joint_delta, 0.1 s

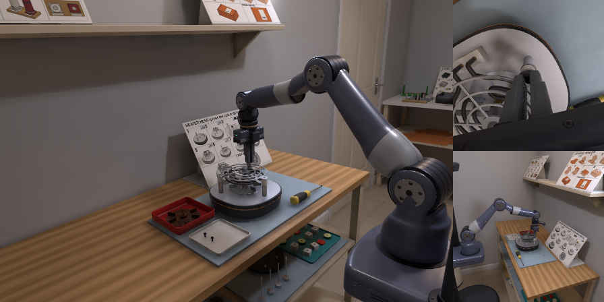R joints 7 52 50 0 77 5, 651 -74 153, 1 -1 -100, -20 -98 0, 8. Torso joints 539. Base. Camera -108 803 571, 67 -67 -31, -72 -70 -5

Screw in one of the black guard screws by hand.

R500500500503501726492 B500500500
